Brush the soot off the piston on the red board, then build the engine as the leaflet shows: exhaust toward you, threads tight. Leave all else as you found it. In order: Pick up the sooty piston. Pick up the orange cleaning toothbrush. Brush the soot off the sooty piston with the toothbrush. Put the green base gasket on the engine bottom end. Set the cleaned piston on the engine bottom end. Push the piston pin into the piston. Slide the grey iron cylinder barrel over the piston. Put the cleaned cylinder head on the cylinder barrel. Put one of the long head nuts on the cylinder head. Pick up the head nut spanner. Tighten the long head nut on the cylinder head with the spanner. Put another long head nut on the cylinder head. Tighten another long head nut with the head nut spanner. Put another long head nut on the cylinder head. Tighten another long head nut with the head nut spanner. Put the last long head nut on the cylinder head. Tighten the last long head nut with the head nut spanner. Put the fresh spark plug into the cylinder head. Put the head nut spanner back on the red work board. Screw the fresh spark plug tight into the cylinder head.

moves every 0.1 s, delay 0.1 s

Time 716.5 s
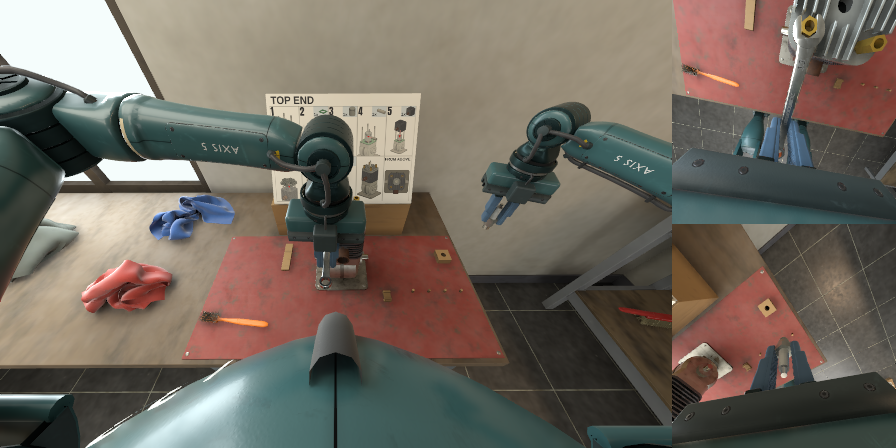C546 R589593342500600499594500465020e622543276 L493587308497600498600503495012e421525308 E500546

L475500502500518502500
L475500504500518503500
L475500505500518503500
L475499507500518503500
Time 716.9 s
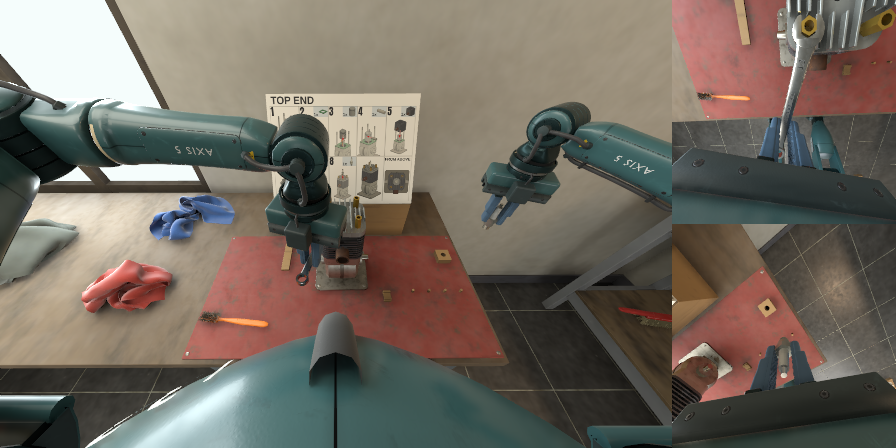C546 R589593343500600499594500465020e622543276 L486587310497600498595503469012e414526306 E500546

L475499509500518503500
L476499511501518503500
L477500512501518502500
L477500514501518502500
